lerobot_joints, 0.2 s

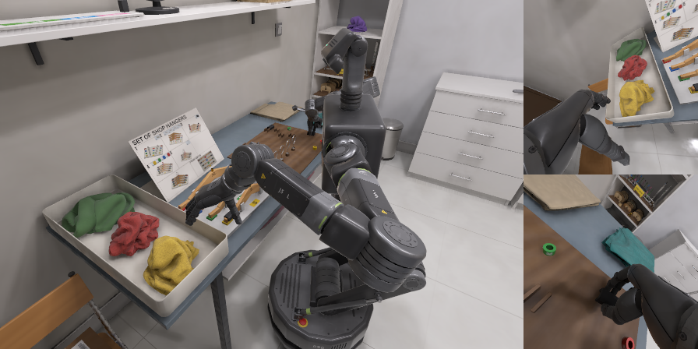R joints 96 121 -120 105 41 -70 109, 116 -701 38, 0 0 -100, -29 -96 0, 21, tips 15 28 124, 23 64 125, 6 64 125, -9 40 60, -21 39 54. L joints 66 101 -42 131 86 -71 36, 354 380 295, 0 0 -100, -100 0 0, 96, tips 15 12 123, 21 -106 124, 4 -106 125, -13 -107 122, -28 -104 102. Torso joints 252. Base. Camera 145 896 806, 14 -81 -57, -99 -17 0
{"right_j1.pos": 96.1, "right_j2.pos": 121.0, "right_j3.pos": -120.1, "right_j4.pos": 104.8, "right_j5.pos": 41.2, "right_j6.pos": -70.4, "right_j7.pos": 109.2, "right_grip.pos": 22, "right_thumb_x.pos": 15.0, "right_thumb_y.pos": 28.0, "right_thumb_z.pos": 124.2, "right_index_x.pos": 23.2, "right_index_y.pos": 63.7, "right_index_z.pos": 125.4, "right_middle_x.pos": 5.8, "right_middle_y.pos": 64.1, "right_middle_z.pos": 125.3, "right_ring_x.pos": -9.5, "right_ring_y.pos": 39.9, "right_ring_z.pos": 59.7, "right_little_x.pos": -21.0, "right_little_y.pos": 39.3, "right_little_z.pos": 54.1, "left_j1.pos": 65.5, "left_j2.pos": 100.8, "left_j3.pos": -42.0, "left_j4.pos": 131.2, "left_j5.pos": 86.1, "left_j6.pos": -70.5, "left_j7.pos": 35.9, "left_grip.pos": 100, "left_thumb_x.pos": 15.1, "left_thumb_y.pos": 12.0, "left_thumb_z.pos": 123.1, "left_index_x.pos": 21.1, "left_index_y.pos": -105.7, "left_index_z.pos": 124.2, "left_middle_x.pos": 4.0, "left_middle_y.pos": -106.2, "left_middle_z.pos": 125.3, "left_ring_x.pos": -12.5, "left_ring_y.pos": -106.9, "left_ring_z.pos": 121.5, "left_little_x.pos": -28.1, "left_little_y.pos": -104.4, "left_little_z.pos": 102.2, "t1.pos": 252.2, "forward.pos": 0.0, "left.pos": 0.0, "turn_left.pos": 0.0}

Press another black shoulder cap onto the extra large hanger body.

{"right_j1.pos": 95.5, "right_j2.pos": 118.9, "right_j3.pos": -118.4, "right_j4.pos": 110.7, "right_j5.pos": 40.7, "right_j6.pos": -74.5, "right_j7.pos": 111.3, "right_grip.pos": 6, "right_thumb_x.pos": 16.1, "right_thumb_y.pos": 44.8, "right_thumb_z.pos": 119.3, "right_index_x.pos": 22.0, "right_index_y.pos": 53.9, "right_index_z.pos": 122.4, "right_middle_x.pos": 5.5, "right_middle_y.pos": 55.6, "right_middle_z.pos": 122.3, "right_ring_x.pos": -9.6, "right_ring_y.pos": 40.0, "right_ring_z.pos": 58.4, "right_little_x.pos": -20.7, "right_little_y.pos": 39.7, "right_little_z.pos": 52.9, "left_j1.pos": 65.5, "left_j2.pos": 100.6, "left_j3.pos": -42.0, "left_j4.pos": 131.1, "left_j5.pos": 86.1, "left_j6.pos": -70.6, "left_j7.pos": 36.0, "left_grip.pos": 100, "left_thumb_x.pos": 15.1, "left_thumb_y.pos": 12.0, "left_thumb_z.pos": 123.1, "left_index_x.pos": 21.1, "left_index_y.pos": -105.7, "left_index_z.pos": 124.2, "left_middle_x.pos": 4.0, "left_middle_y.pos": -106.2, "left_middle_z.pos": 125.3, "left_ring_x.pos": -12.5, "left_ring_y.pos": -106.9, "left_ring_z.pos": 121.5, "left_little_x.pos": -28.1, "left_little_y.pos": -104.4, "left_little_z.pos": 102.2, "t1.pos": 252.2, "forward.pos": 0.2, "left.pos": 0.0, "turn_left.pos": 0.0}
